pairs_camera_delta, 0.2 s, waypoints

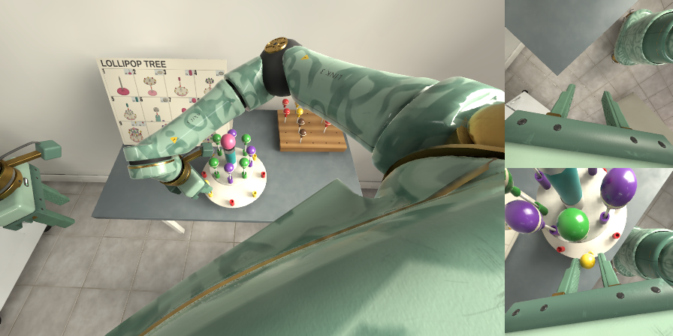R -137 46 560, 23 30 93, 69 62 -37, 32. L -396 89 417, 0 50 86, 57 71 -42, 48. Base. Head -33 60. Camera 638, 0 -51 -86

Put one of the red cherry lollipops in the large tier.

R: position x=-9 y=-17 z=-24 | base forward=+0 left=+0 turn_left=+0.0 | head pan=+0.2 tilt=+0.0
